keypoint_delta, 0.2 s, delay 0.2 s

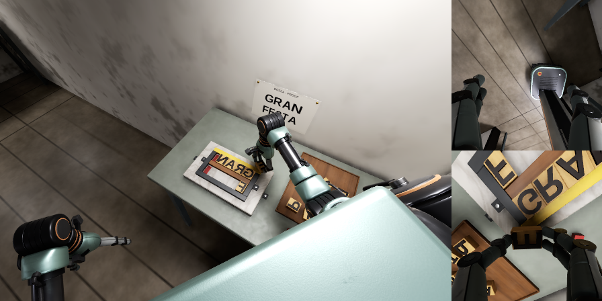R 154 718 440, 1 100 -6, -38 6 92, 45, tips 0 -31 145, 12 31 146, -12 31 146. L -382 675 97, 0 100 0, 91 0 40, 126, tips 0 75 145, 12 -74 147, -12 -74 147. Base. Camera 1676, 0 81 58, 100 0 0

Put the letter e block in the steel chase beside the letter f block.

R403501514459495492524501470t500514497i500489498m500489498 L500500500499500500499501500 B500500500
